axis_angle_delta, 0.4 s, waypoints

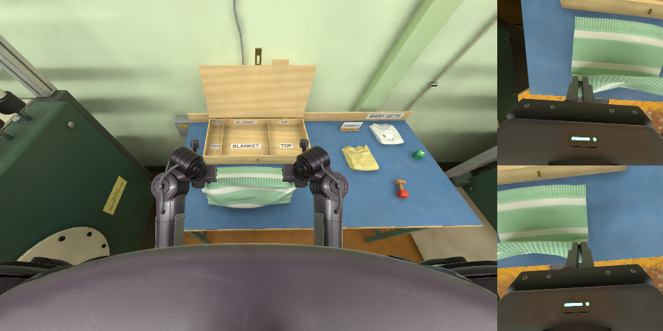R 418 -169 218, 24 0 -97, 1 -100 0, 6. L 416 162 218, 24 0 -97, 1 -100 0, 7. Base. Head 0 57. Camera 123 0 786, 54 0 -84, 0 -100 0

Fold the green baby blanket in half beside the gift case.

right position: -4.3 0.0 -0.5; rotation: -0.01 1.00 -0.03 0.7; gripper: 0.7
left position: -4.3 0.0 -0.5; rotation: 0.16 0.99 0.03 0.7; gripper: 0.7
base: 0.0 0.0 0.0
